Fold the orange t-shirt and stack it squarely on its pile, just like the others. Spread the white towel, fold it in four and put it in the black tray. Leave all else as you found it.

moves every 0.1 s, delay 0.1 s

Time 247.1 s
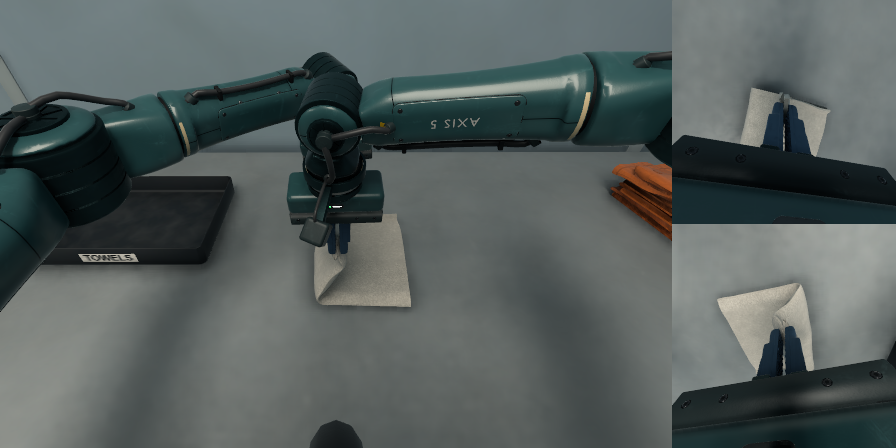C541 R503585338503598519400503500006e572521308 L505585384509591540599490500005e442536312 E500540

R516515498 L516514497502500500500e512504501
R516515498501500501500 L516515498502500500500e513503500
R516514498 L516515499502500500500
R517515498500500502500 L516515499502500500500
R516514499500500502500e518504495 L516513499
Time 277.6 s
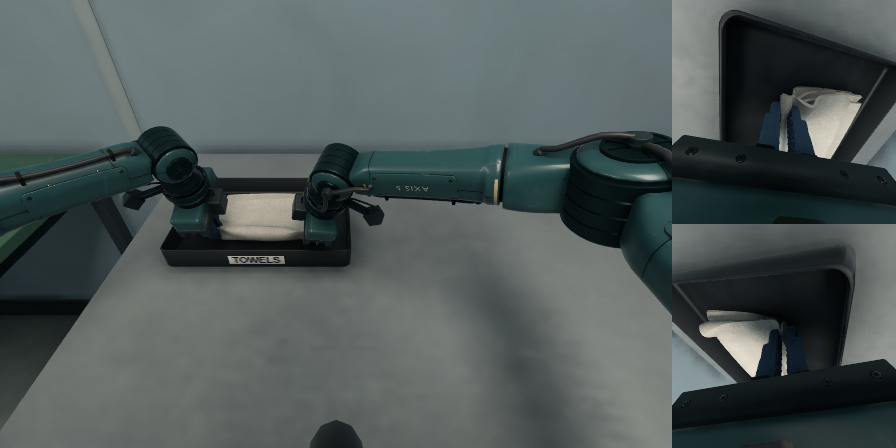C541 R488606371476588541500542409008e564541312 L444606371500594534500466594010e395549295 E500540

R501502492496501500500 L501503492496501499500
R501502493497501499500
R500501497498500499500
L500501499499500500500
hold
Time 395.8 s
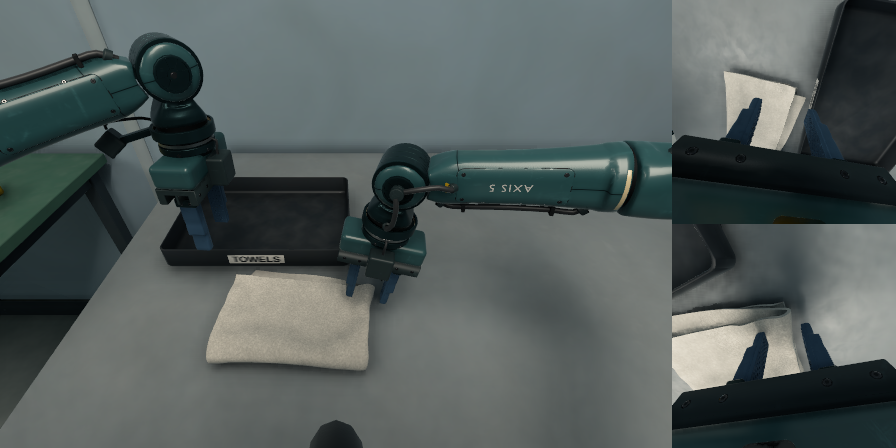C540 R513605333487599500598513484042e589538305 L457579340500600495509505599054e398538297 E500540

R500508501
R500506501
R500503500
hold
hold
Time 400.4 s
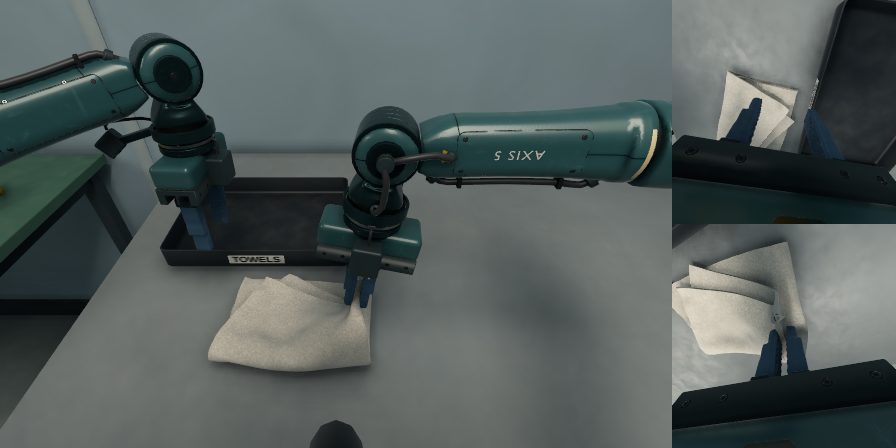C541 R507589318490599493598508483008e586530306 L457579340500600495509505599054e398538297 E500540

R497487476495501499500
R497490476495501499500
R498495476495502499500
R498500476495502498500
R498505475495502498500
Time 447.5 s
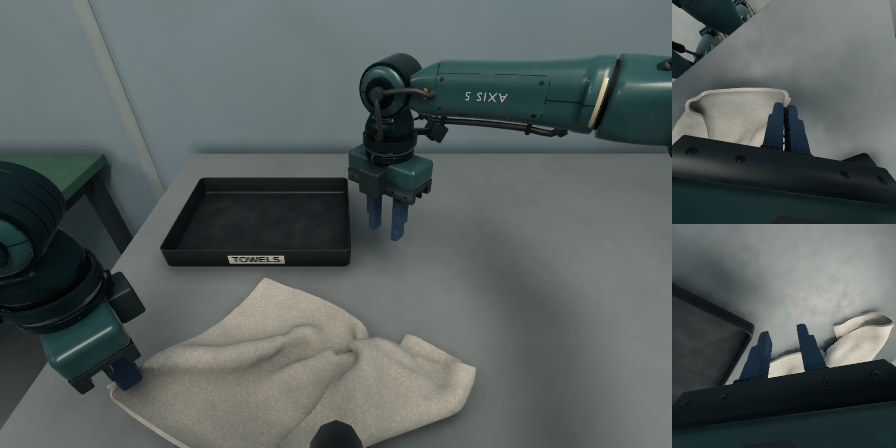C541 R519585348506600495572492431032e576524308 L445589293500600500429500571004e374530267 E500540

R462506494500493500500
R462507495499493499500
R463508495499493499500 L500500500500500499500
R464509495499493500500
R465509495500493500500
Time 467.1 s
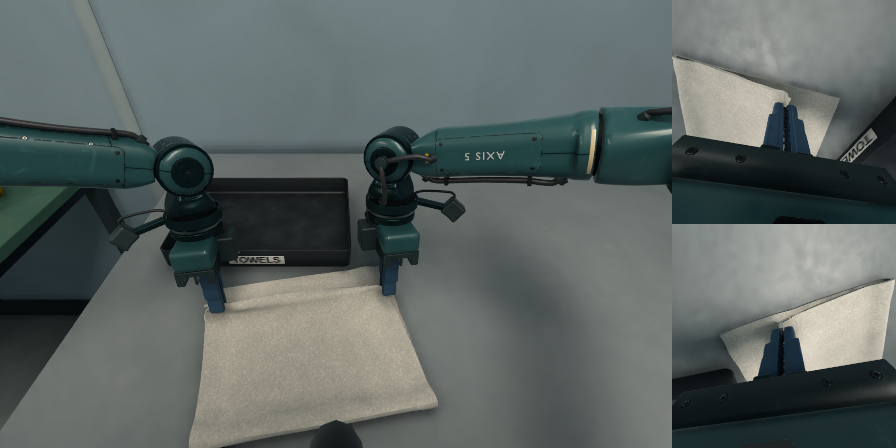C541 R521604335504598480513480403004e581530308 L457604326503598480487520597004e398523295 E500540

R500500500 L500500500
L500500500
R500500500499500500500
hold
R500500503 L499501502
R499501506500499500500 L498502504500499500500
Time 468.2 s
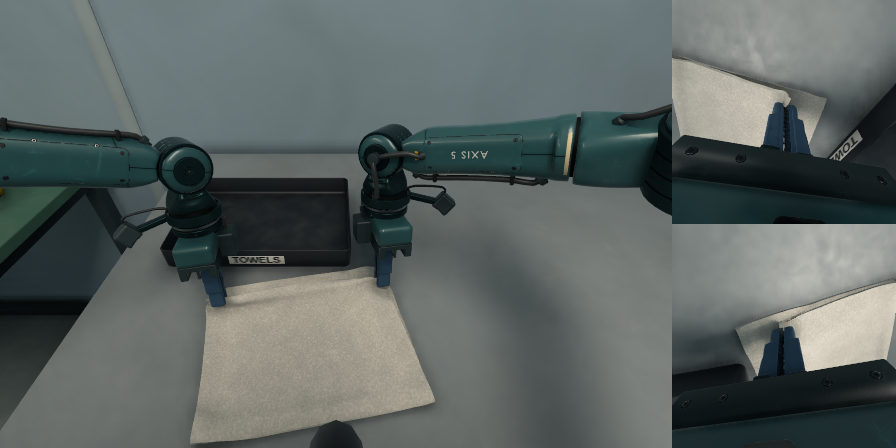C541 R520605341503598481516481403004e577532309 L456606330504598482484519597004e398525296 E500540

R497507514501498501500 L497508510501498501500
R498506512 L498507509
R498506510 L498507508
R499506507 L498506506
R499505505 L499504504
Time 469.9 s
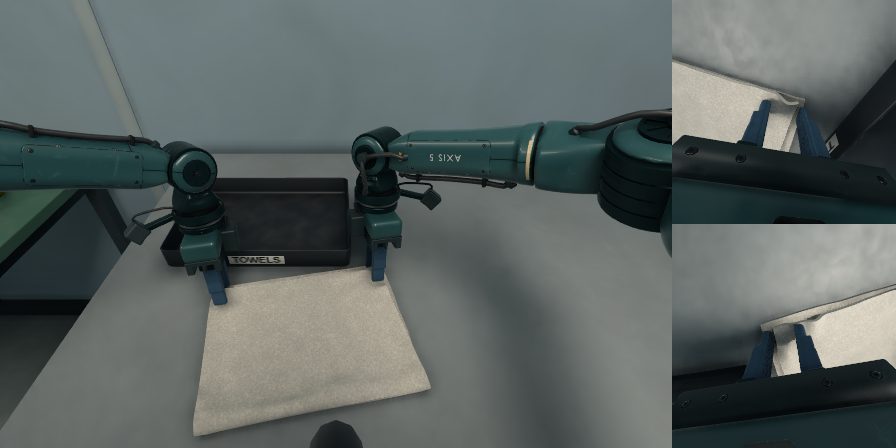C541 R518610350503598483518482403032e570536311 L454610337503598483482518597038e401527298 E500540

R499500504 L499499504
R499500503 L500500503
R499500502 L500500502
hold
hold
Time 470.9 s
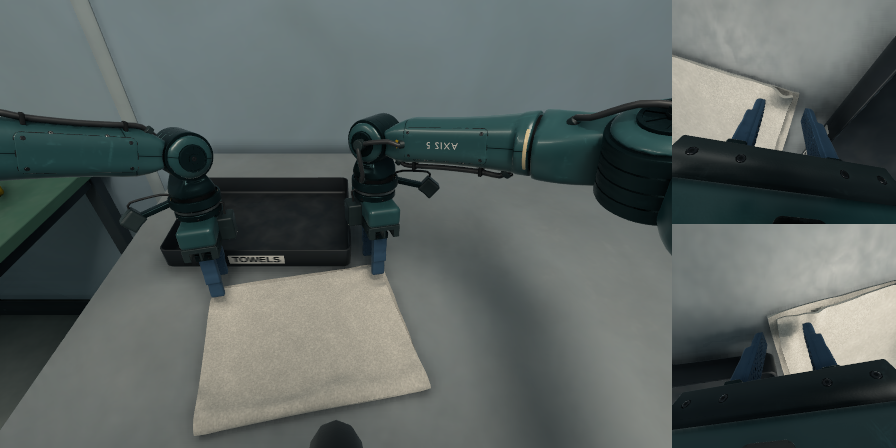C540 R517604351504599483519483403046e569534311 L453605339504598483482517597046e401526298 E500540

R505481493500511500500 L505481502501511500500
R508484485500515500500 L509484503500515500500
R512487478501517500500 L513486504501517500500e514492507
R514488473501517500500 L517488504501517500500
R515490469501518500500 L520490505501517500500
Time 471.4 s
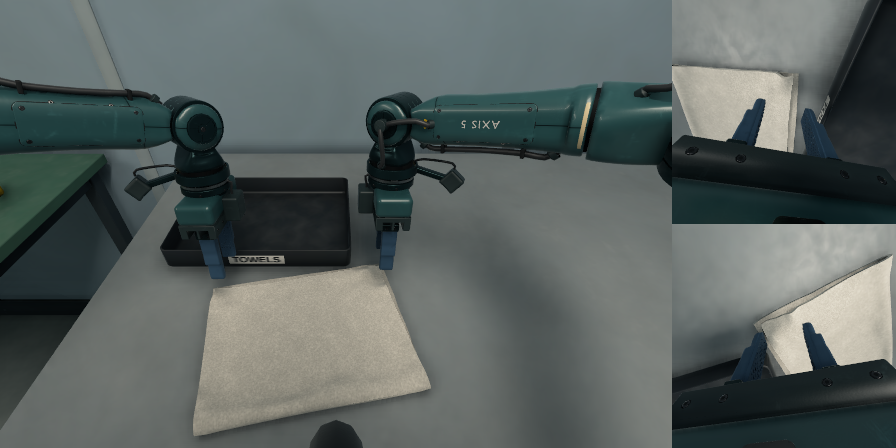C541 R521596344500599485495485401046e578527308 L458596340500599484505516599046e404522299 E500540

R515492467501518500500 L523492506501517500500
R514494467500517500500 L524494506501517500500
R511496469500517500500e524489485 L524495506501517499500
R506497473500517500500 L522497505501517499500
R503498477500517500500 L522499505501517500500e522499508
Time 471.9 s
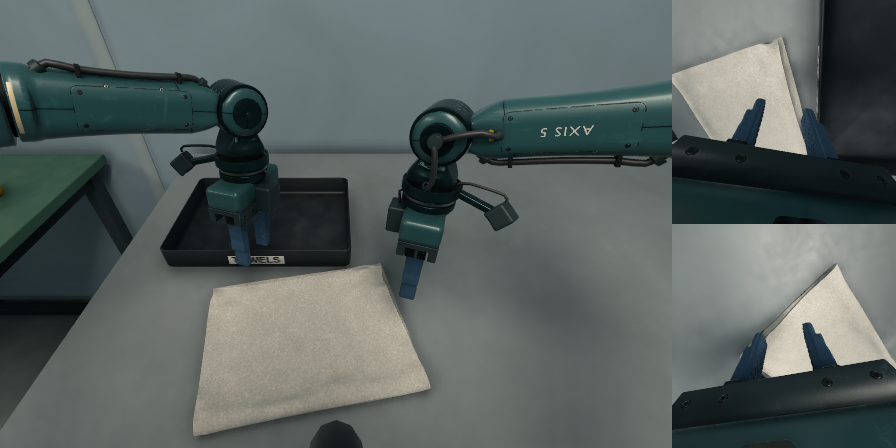C541 R528592327495599488464486408046e594521300 L470592343496599486536514592046e414521304 E500540

R501500479500517500500 L523501505501517500500e523500508
R500501480500518500500 L524501505501517500500e523501507
R499502481499518500500 L524501505500518499500
R499502482499517500500 L526501505500518499500
R499503482500517500500 L527501505500517500500
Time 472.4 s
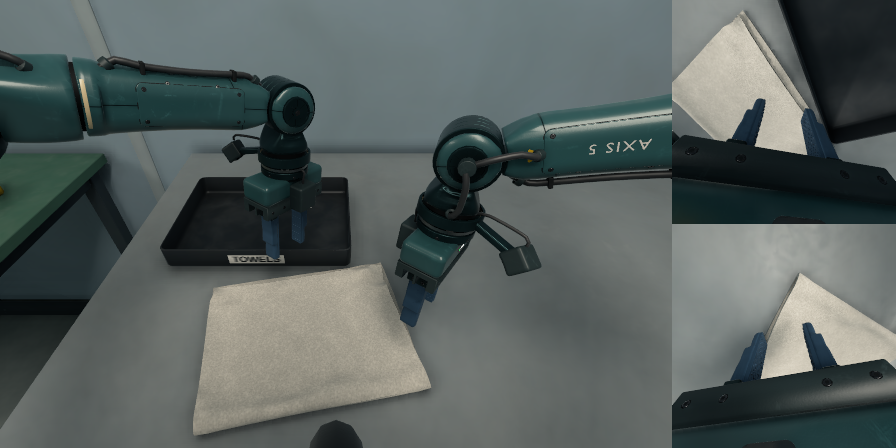C540 R528592316491599490436486424046e600518296 L482592346492599489563514576046e426522308 E500540

R499503483500517499500 L528502505501517500500
R498503484500517500500 L528502504501517500500
R498504486500517500500e502494497 L529503504501517500500e529503502
R499505487499518500500e501494497 L530503503500517500500e530504502
R499506490500518500500 L531504502500517500500e532506501
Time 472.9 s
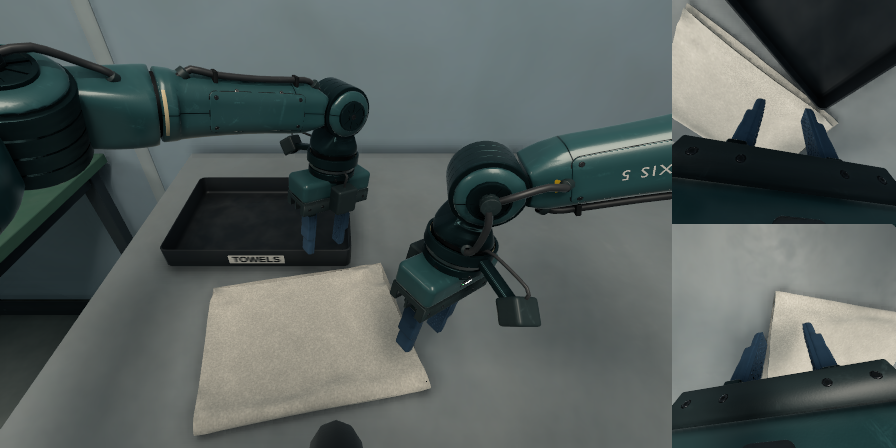C541 R527594308488599493416486447046e602516293 L498593348488599492584514553046e440525310 E500540

R499507492500517500500 L531507502500517500500e532510500
R500509494500516501500 L532509501500516500500e533510498
R500511495499514501500 L530513500500514500500
R500512497499511501500 L526516500501512500500
R500510498500508500500 L520515500500509500500
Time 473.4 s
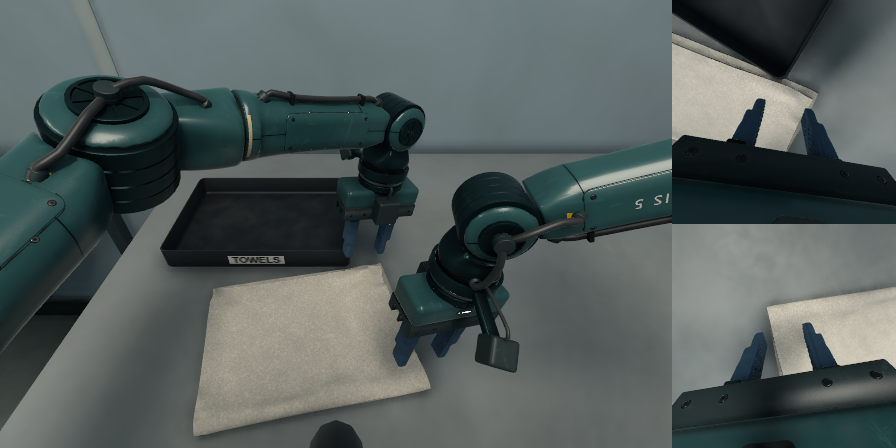C540 R527599305486599496405485474046e602516293 L514598348486599495595515527046e458530310 E500540

R500507499500506501500 L515510501500506501500
R500504499 L508505500
R500502500500501500500 L503502500501501500500
hold
hold
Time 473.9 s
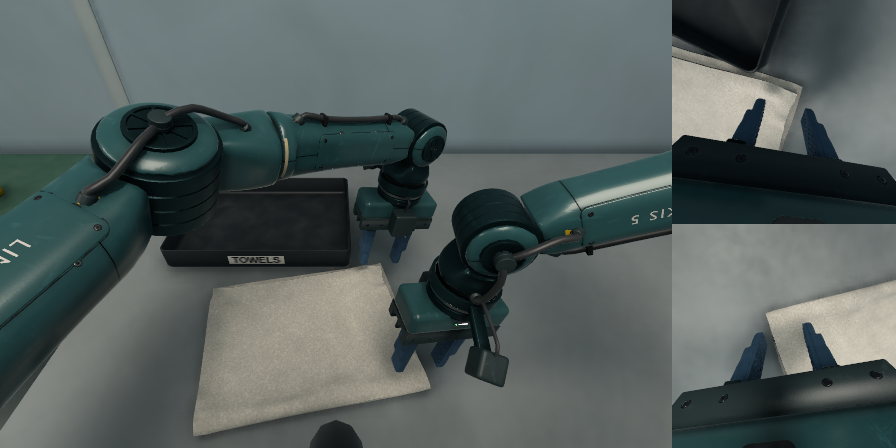C541 R527602304485599497403485481046e602517293 L519602348485599497597516519046e466535308 E500540

R500502500500500500494 L500502500500500500494
R500504500500500501500 L500504500
R500507500 L499508500499500501500
R500510500499501502500 L500510500500500502500
R499511500499501502500 L500511500500500502500
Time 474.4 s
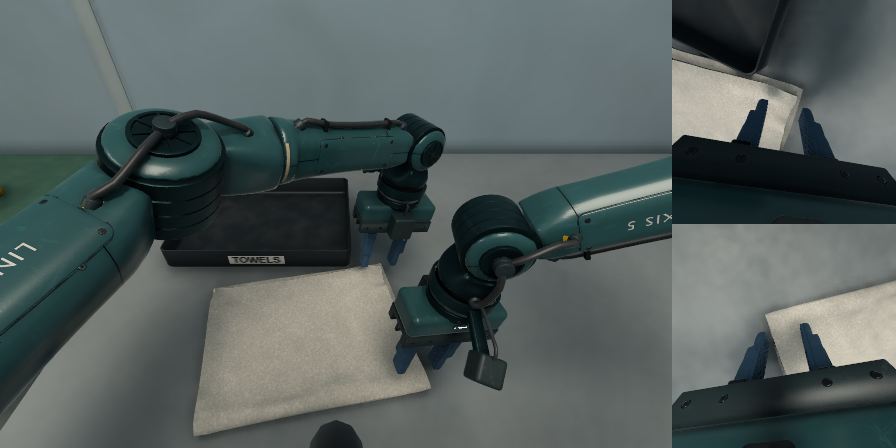C540 R527604304484599497403484481040e603518294 L519604348484599496597516519040e466536308 E500540

R500510500499500502500 L500511500500501502500
R500510500 L500511500
R500509500 L500510500500500501500
R500507500 L500508500
R500505500 L500505500
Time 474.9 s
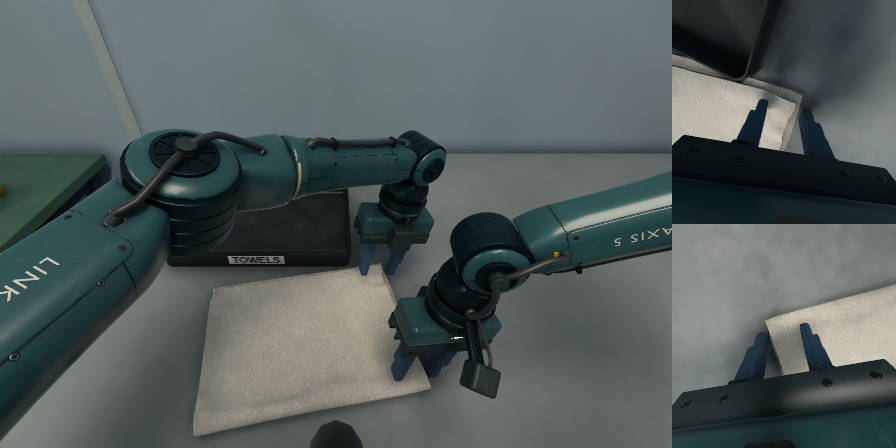C541 R527610304482598496404481482040e603522295 L519610348481598496596519519040e469540308 E500540

L500502500
hold
hold
L500501500
R500501500
R500502500 L500502500
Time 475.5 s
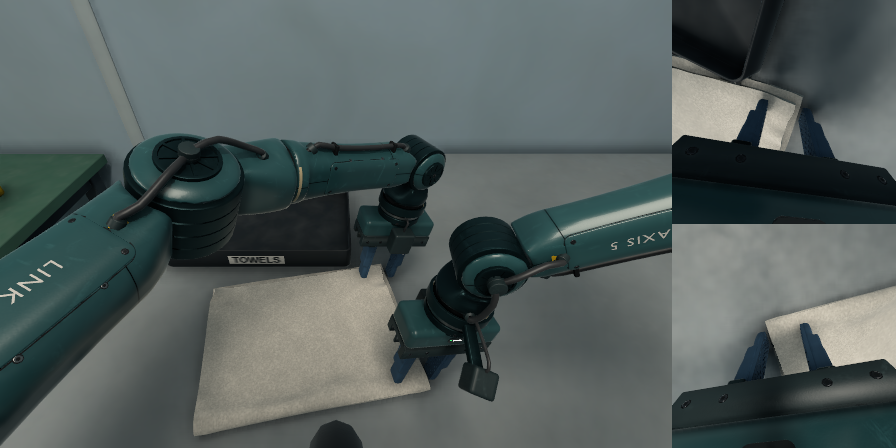C541 R527611304482598496403481482040e603523295 L519611348481598496596519519040e469541308 E500540

R500502500 L500503500
R500502500 L500503500
R500503500 L500503500
L500503500
R500502500
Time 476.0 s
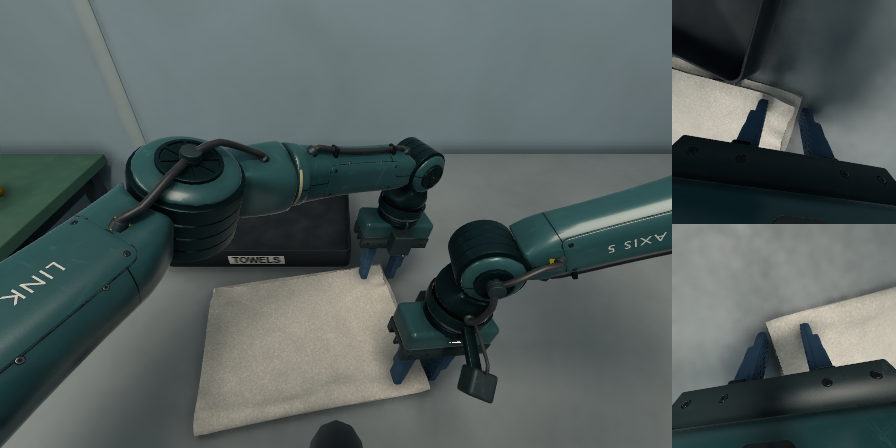C540 R527611304482598496403481482040e602523295 L519612348481598496596519519040e469541308 E500540

R500503500
hold
R500502500
hold
R500502500500500501500 L500502500
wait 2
R499502500499500501497 L499502500499500501497
R498502500499500502500 L498502499499500502500
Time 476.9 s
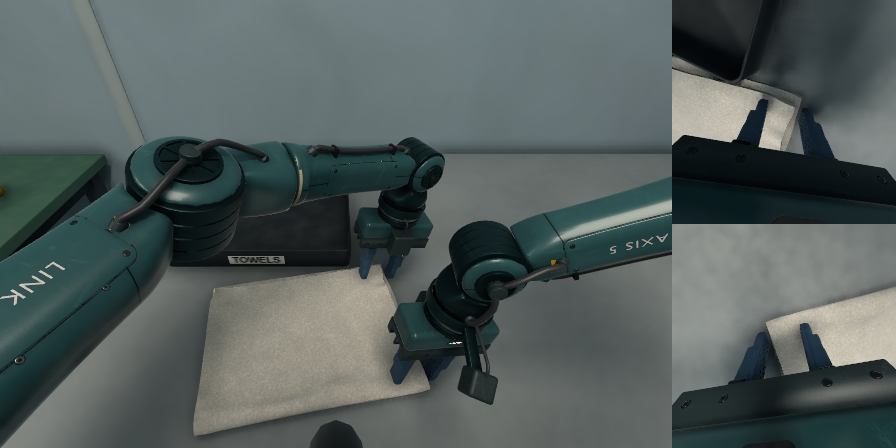C540 R527611304482598497403481482040e603523295 L519612348482598496596519519040e469541308 E500540

R497502499499500503497 L498503499499500503500
R497502499499500503500 L497503499499500503508
R497502499499500503497 L496503499499500503500
R496502499499499504500 L495503499499500504500
R496502499499499504497 L495503499499500504497
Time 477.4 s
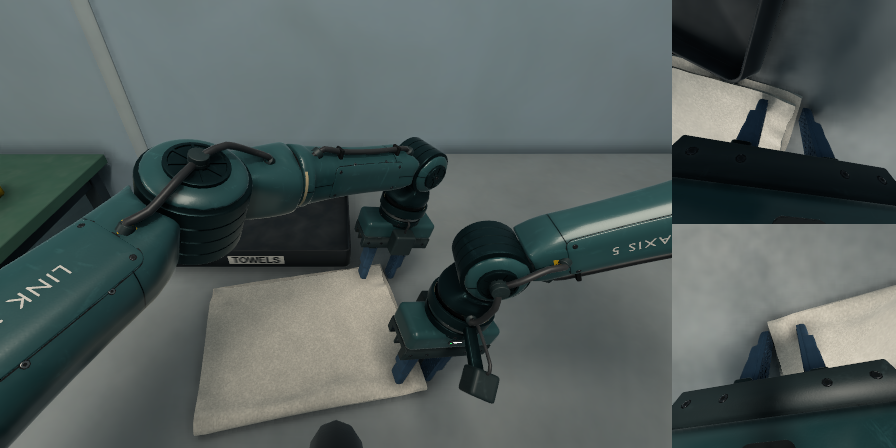C540 R526611304478598496404478482032e604524295 L518612348479598496596522518038e471542307 E500540

R495503499 L495504499499500504500
R497503499499500502497 L496504499499500503497
hold
R498502500499500501497 L496504499499499501497
hold
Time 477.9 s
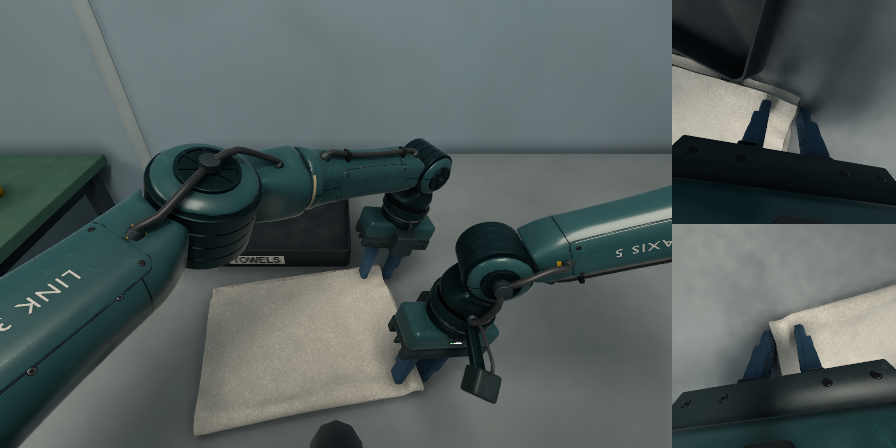C540 R525611304475597495405475482027e605525294 L518611348475597496595525518033e473542306 E500540

L497504500499500501497
hold
L498503500499500501497
hold
R499502500500500501504
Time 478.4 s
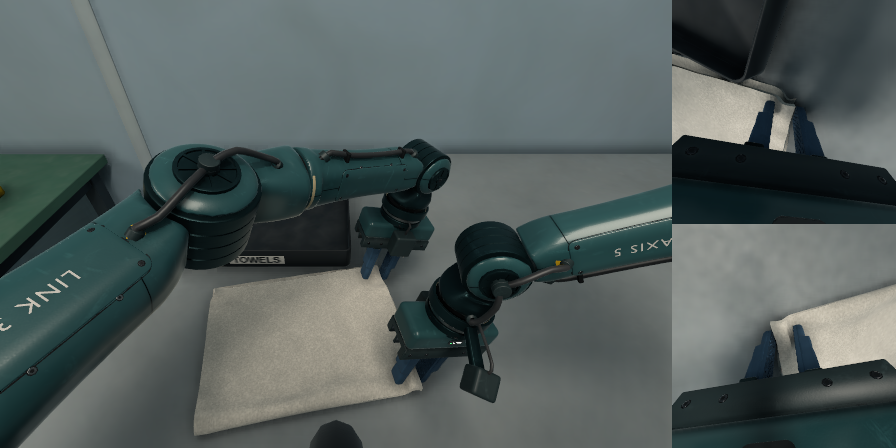C540 R525611304475597495405475482024e604525294 L518612348475597495595526518025e472542307 E500540

R499502500500500501497 L498503500500499501497
R499503500 L497503500
R498503500499500501497 L497503500499500501497
R497502500499500501497 L496503500499500500500
R498503500500499501497 L496503500500500500497
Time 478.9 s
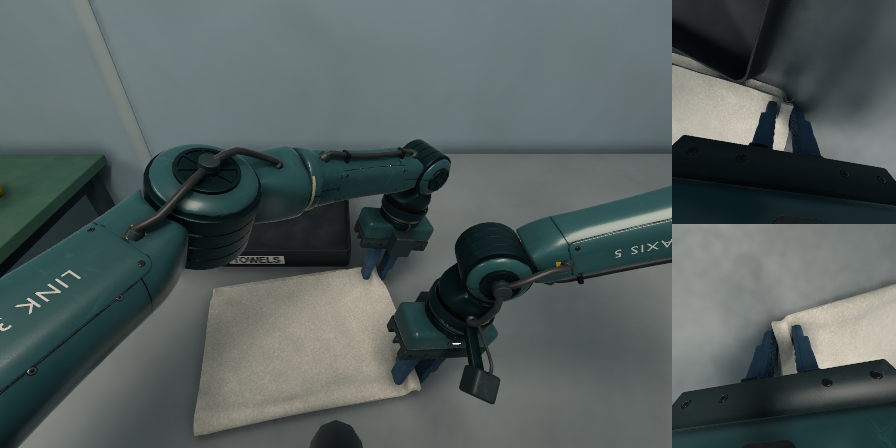C540 R525611304475597495405474482024e605525294 L517612348474597495595526518019e472542307 E500540

R497503500 L496503499
R498503499500500500497 L496503499499499501497
R497503499
R497503499499500501497 L497503500499500501497
L497504500500500500500
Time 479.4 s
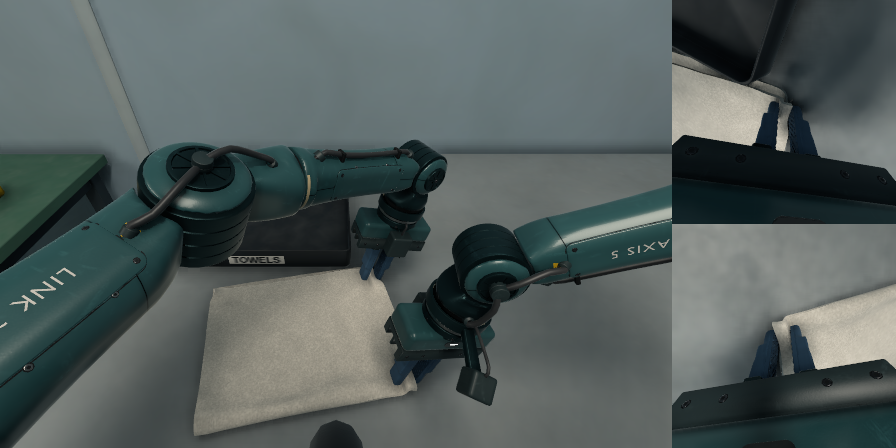C540 R524612304474597495405474482018e604526295 L516612348474596494595526519015e471542307 E500540

hold
R499503500500500500497 L499503500
hold
hold
R498503500499499501495 L499503500500500500496
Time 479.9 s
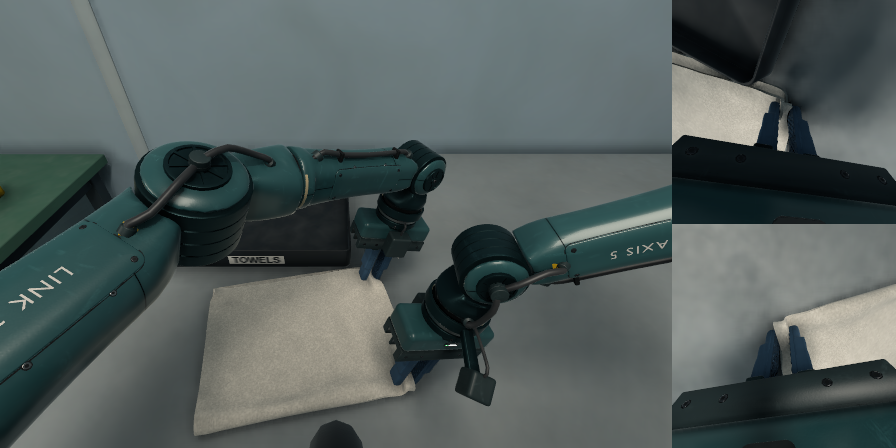C540 R524612304474596495405474482014e604526295 L516612348474596495595526519013e470542307 E500540

hold
L499503500499500500504
R499503500500500500500 L500503500499500500504
R499503500500500500496 L500504500500500500504
R499503500500500500504 L501504500500500499504
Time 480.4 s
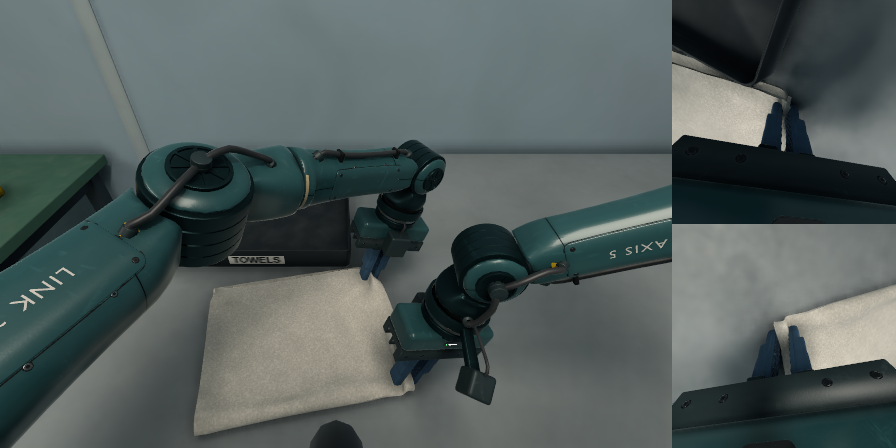C540 R524612304474596495405473481013e604526295 L515612348473596494594527519007e471542307 E500540

L501504500500500499500
L500504500500500499504
hold
hold
L503503501500500499540
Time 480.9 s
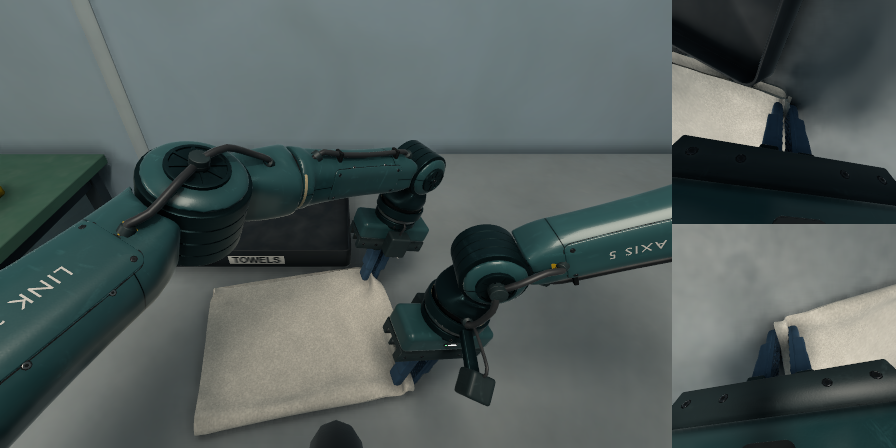C540 R524612304474596495405474481013e604526295 L515612348474596495594527519006e470542307 E500540

L505503501500500499540
L505502501500500498540
L507502501500501497540
L508502501500501497533
L508503500
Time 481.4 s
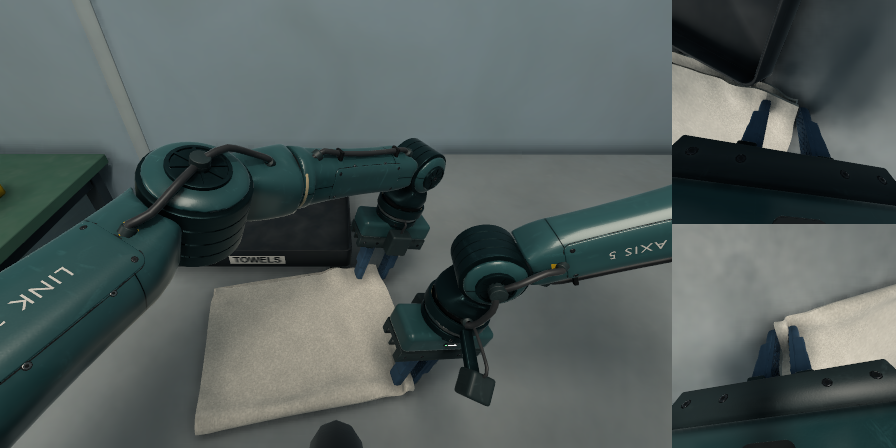C540 R524612304474596495405474481013e604526295 L516611348475597495595525519039e471542307 E500540

L506503500501501497500
L506503500
L504502499500501497500
L504501498500500496500
L501500498500500496500
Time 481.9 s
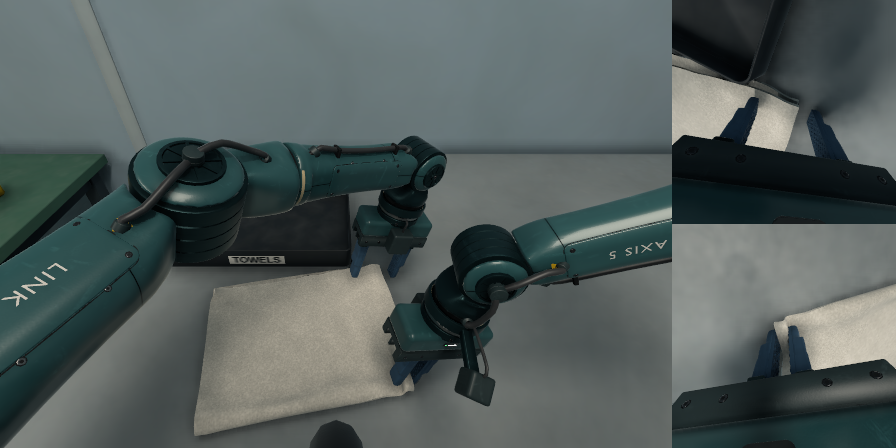C540 R523612304474596495405473481013e604526295 L518611348478598496596522519062e469541308 E500540

L498498498500500497500
L497497499500500497500
L497497498500500497500
hold
L499500500
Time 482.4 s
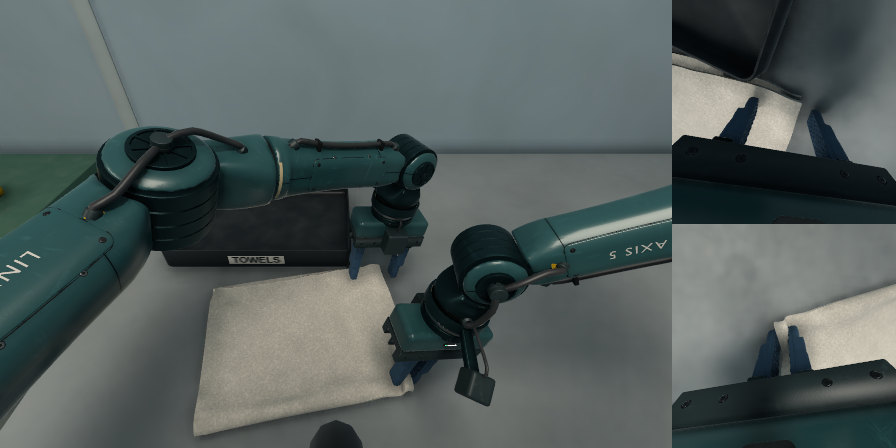C540 R523612304474596495405473481013e604526295 L517610347485599497597516519062e463539310 E500540

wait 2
L500500500
hold
L498500500
L496500500501500499500
L496501500501500498500
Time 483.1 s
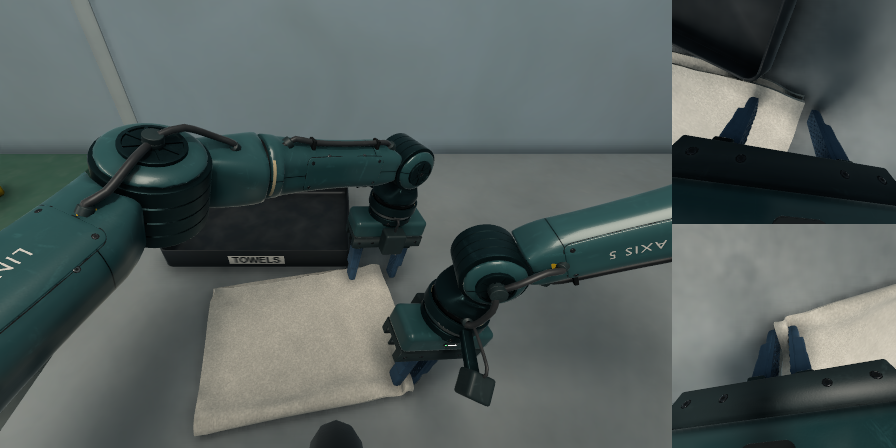C540 R523612304474596495405473481013e604526295 L516610347485599497597515519062e462539310 E500540

L497501500501500498500
L498502500
L499503500e500497500
L500504500
hold
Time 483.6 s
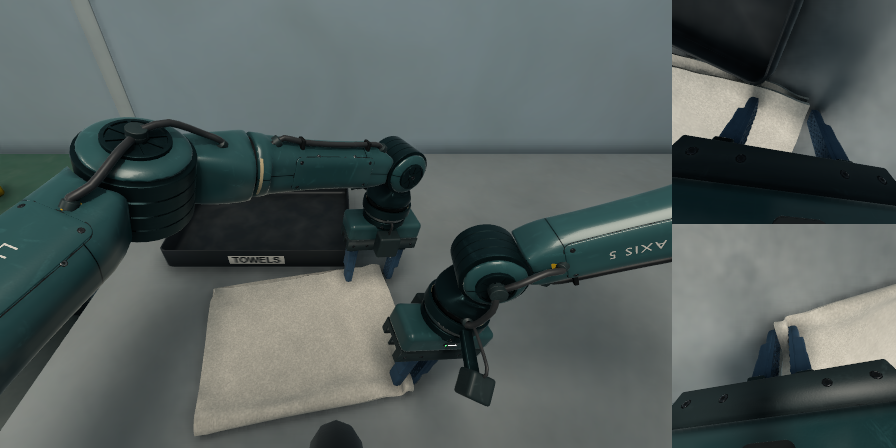C540 R523612304474596495405473481013e604526295 L515611347487599498597513519062e459538311 E500540

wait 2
L500501500
L500502500
L500503500
L500504500
L500504500
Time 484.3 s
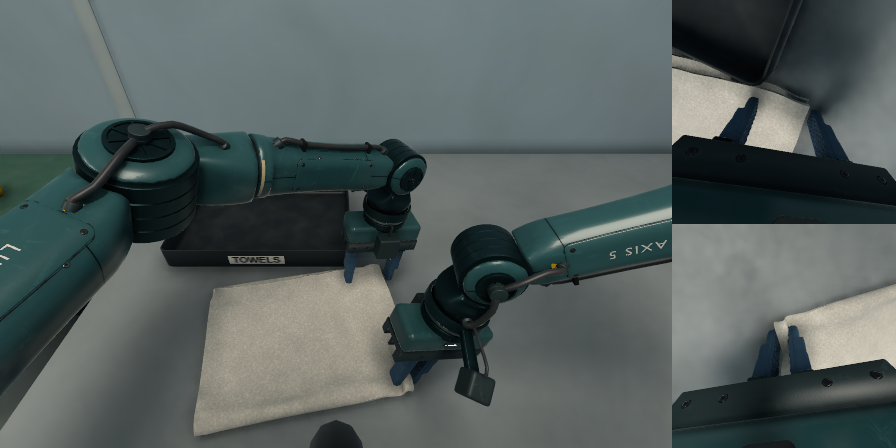C540 R523612304474596495405473481013e604526295 L515612347487599498597513519062e459538310 E500540

L500504500
hold
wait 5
L499503500499500502497
L498503500
L496503499499500503500
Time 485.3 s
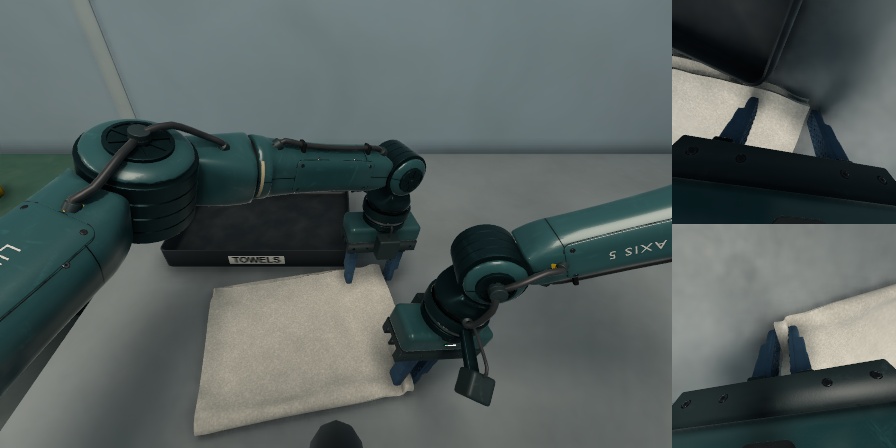C540 R523612304474596495405473481013e604526295 L515612347487599498597513519060e459539311 E500540

L495503499499500504497
L494504499
L494504499498500504497
L493504499498500505500
L493504499498500505497
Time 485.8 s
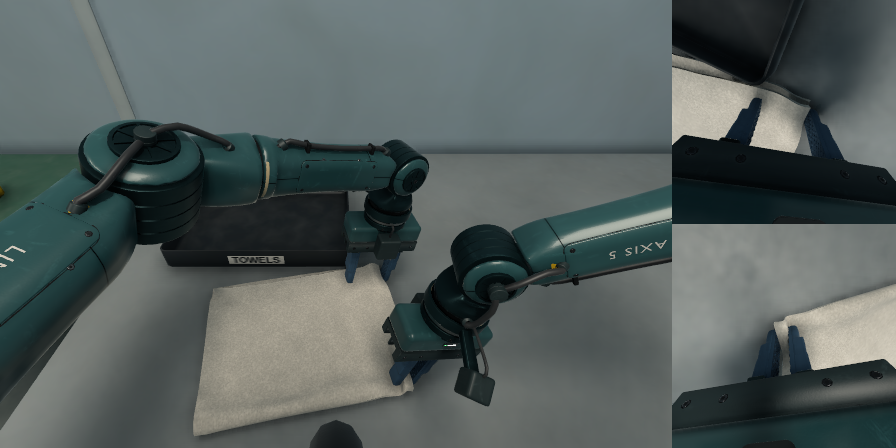C540 R523612304474596495406473481013e604526295 L514612347484599497597516518054e461539310 E500540

L492505499498499505500
L492505499498499505497
L491505499499500505500
L491505499499500505497
hold
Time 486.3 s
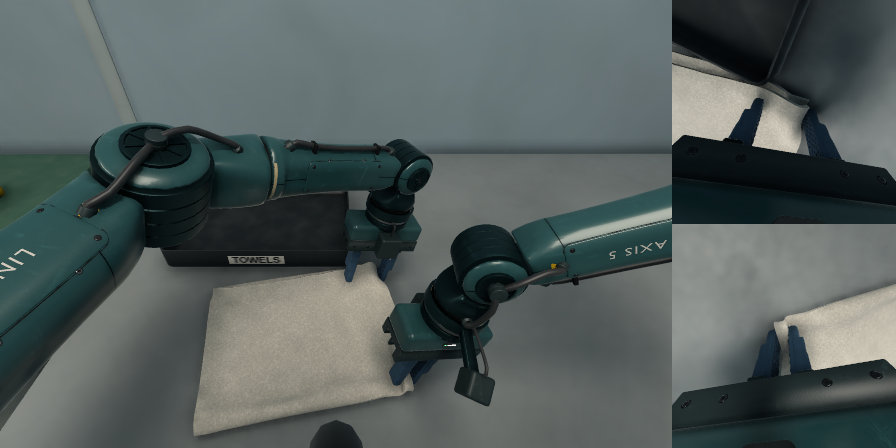C540 R523612304473596495406473481013e604526295 L513611346480598496596521518050e462539310 E500540

L493505499498499504497
hold
L495506500499500503497
hold
L496505500499500502497
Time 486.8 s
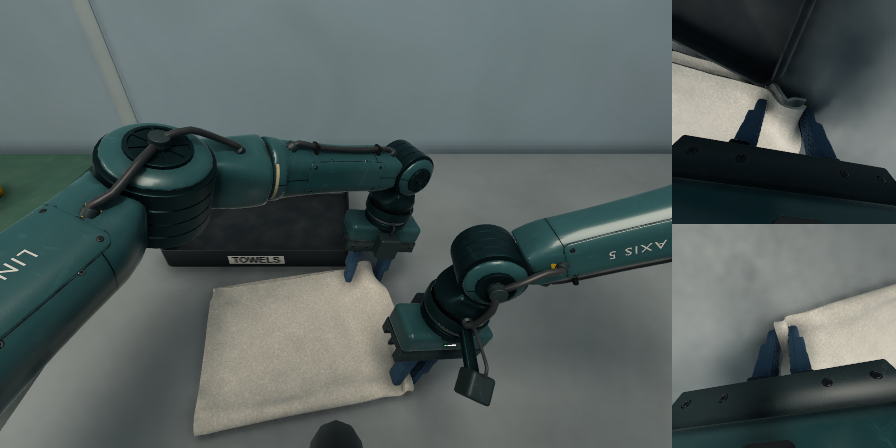C540 R523612304474596495406473481013e604526295 L512611346477597496596523518043e463539310 E500540

hold
L495505500499499502497
L494505499
L494505500499499503497
L493506500
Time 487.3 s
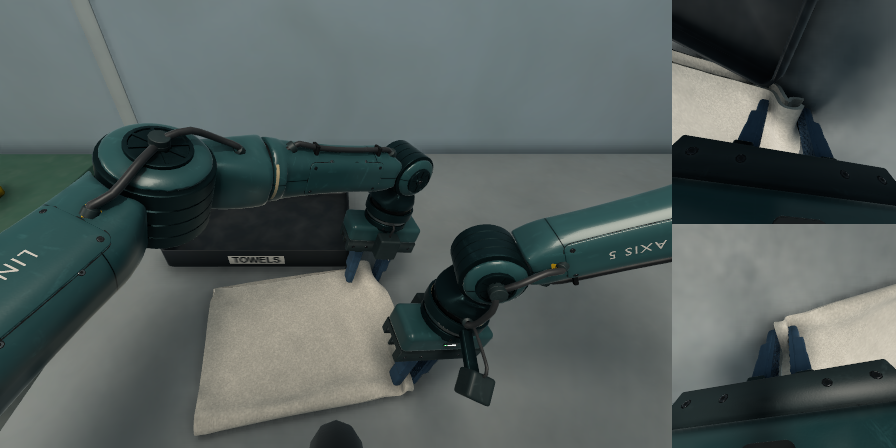C540 R523612304474596495406473481013e604526295 L512611346477597496596523518038e463539310 E500540

L494506500499500503497
hold
L493506499499499503497
hold
L493506499499499503497
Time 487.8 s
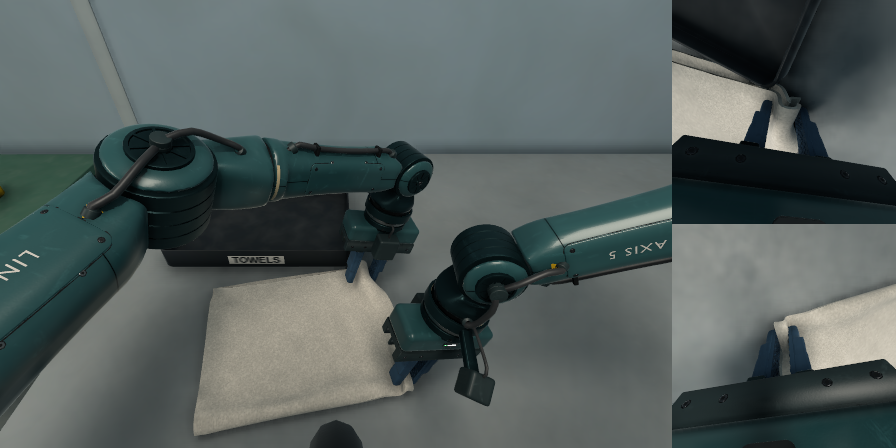C540 R523612304473596495406473481013e604526295 L511612346476597495595525518031e463539310 E500540

L492506499
L493506500499500502497
hold
L495506500499500502497
hold
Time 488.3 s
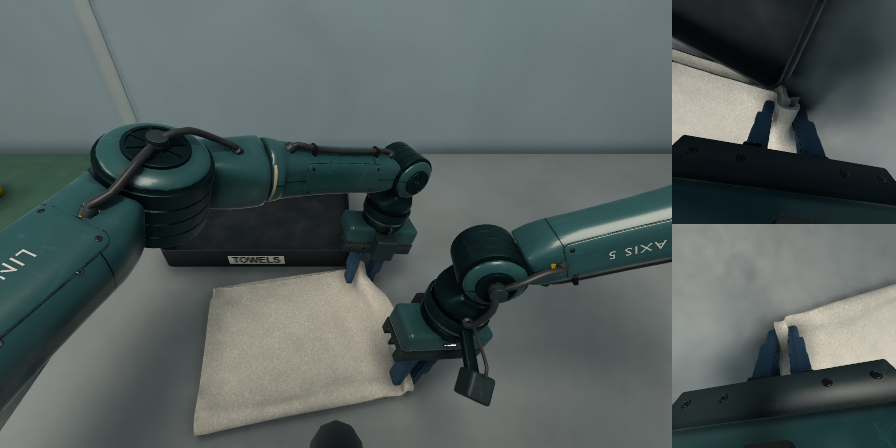C540 R523612304474596495406473481013e604526295 L511612346475597495595525518026e462539310 E500540

L496505500499499502497
hold
L496505500499500502497
hold
L497505500499500501497
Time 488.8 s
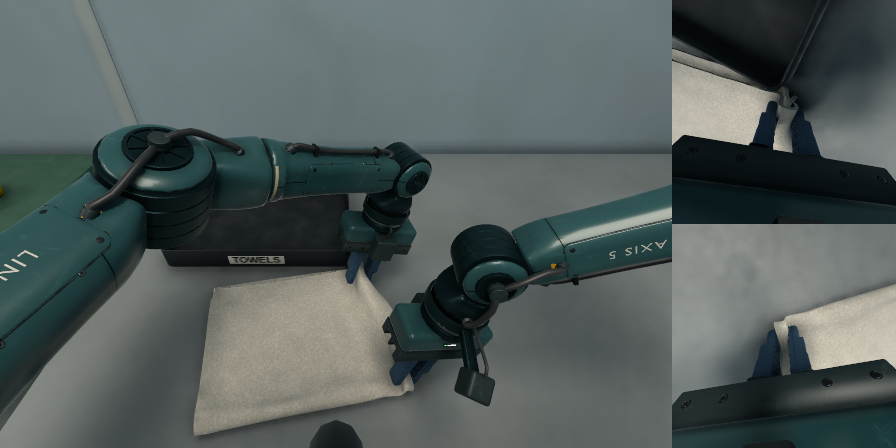C540 R523612304474596495405473481013e604526295 L510612346474596495595526518019e463539310 E500540

hold
L498505500500499501496
hold
L498504500500500501496
hold
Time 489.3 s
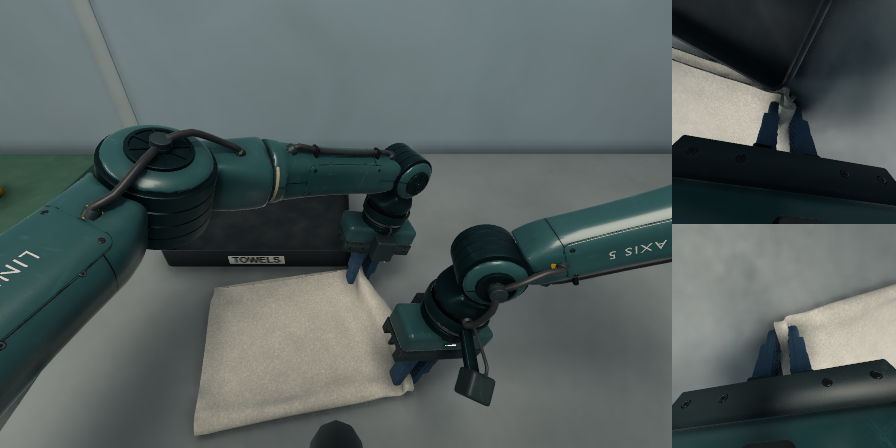C540 R523612304474596495405473481013e604526295 L510612346473596495594527519014e463540310 E500540

L499504500499500500500
hold
L499504500500500500497
hold
L499504500500500500497
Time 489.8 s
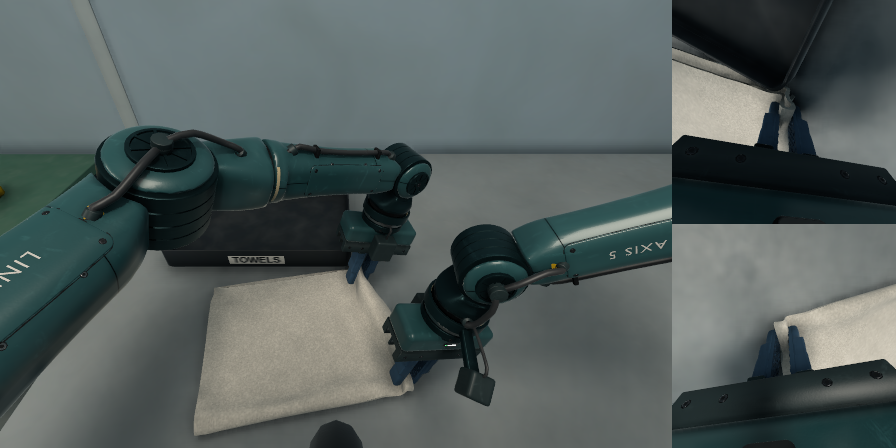C540 R523612304474596495405473481013e604526295 L510612346473596495594528519012e463540310 E500540

hold
R500502500
R499498500 L498501500499500499500
R497494499499500499500 L497498500499500498500
R494488499500500498500 L496493499500500497500
R493483499500500497500 L495488498501500497500
R492480498500500497500 L493485499501500497500
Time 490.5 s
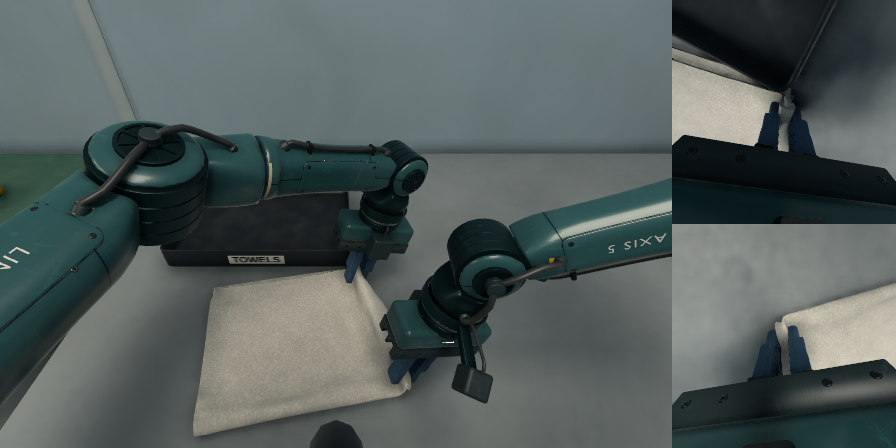C541 R522609303475597495405474481012e603524295 L509611345475597494595526518012e460538310 E500540

R490480498500500497500 L493484498501500496500e481485502
R489480498501499497500 L492484498501499496500e480484501
R489480498501499496500 L490483498500499496500e480487501
R488481498501498496500 L489483498500499496500e478488500
R487481498501498496500 L488483498501498496500e478489500
